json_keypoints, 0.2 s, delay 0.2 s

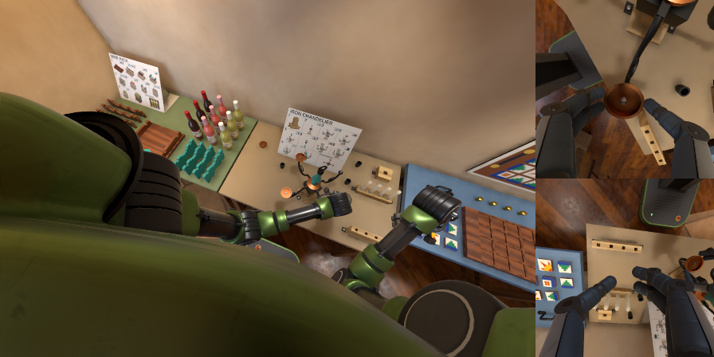R 402 -399 1141, -1 3 -100, -21 98 3, 22, tips 0 -20 146, 12 19 146, -12 19 146. L 408 -170 988, -3 3 -100, 87 -50 -4, 53, tips 0 35 145, 12 -35 147, -12 -35 147. Base. Camera 89 21 1828, 39 16 -91, 38 -92 0
{"right": {"points": [402.5, -403.6, 1260.5, 406.2, -419.8, 1139.9, 397.4, -379.1, 1141.3], "thumb": [0.0, -20.1, 145.5], "index": [11.5, 18.6, 146.2], "middle": [-11.5, 18.9, 146.2]}, "left": {"points": [412.2, -173.6, 1108.2, 439.7, -188.5, 986.8, 376.7, -152.3, 989.9], "thumb": [0.0, 34.9, 144.8], "index": [11.5, -34.7, 146.5], "middle": [-11.5, -35.3, 146.5]}, "base": [0.0, 0.0, 0.000]}

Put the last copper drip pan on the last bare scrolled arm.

{"right": {"points": [402.4, -403.4, 1260.6, 406.2, -420.0, 1140.0, 397.3, -378.8, 1141.4], "thumb": [0.0, -20.8, 145.1], "index": [11.5, 18.7, 146.2], "middle": [-11.5, 19.3, 146.2]}, "left": {"points": [412.2, -173.6, 1108.3, 447.8, -193.2, 986.5, 368.5, -147.6, 990.4], "thumb": [0.0, 44.9, 144.8], "index": [11.5, -43.7, 146.5], "middle": [-11.5, -44.3, 146.5]}, "base": [0.1, -0.1, 0.000]}
